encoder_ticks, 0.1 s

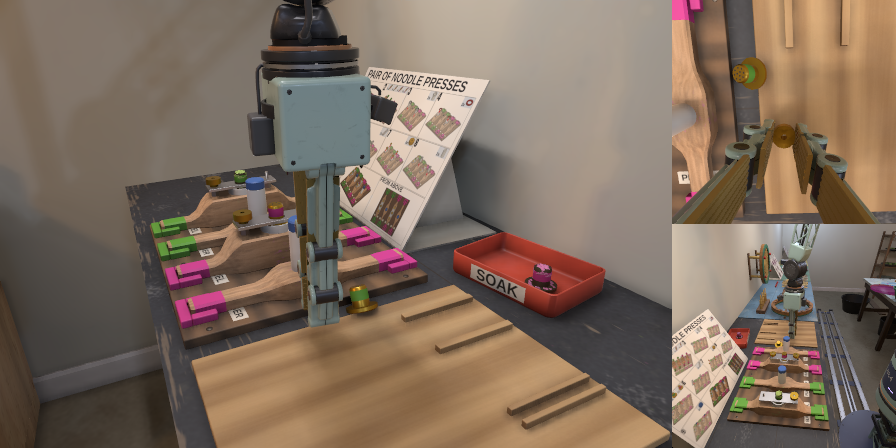R joints 26 39 126 3 16 -18, 571 -261 54, -1 2 -100, -18 -98 -2, 25. Torso joints 146. Camera 398 -697 329, 38 85 -37, 90 -42 -3
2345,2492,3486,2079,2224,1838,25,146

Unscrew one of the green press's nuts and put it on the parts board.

2342,2519,3492,2047,2183,1900,16,146
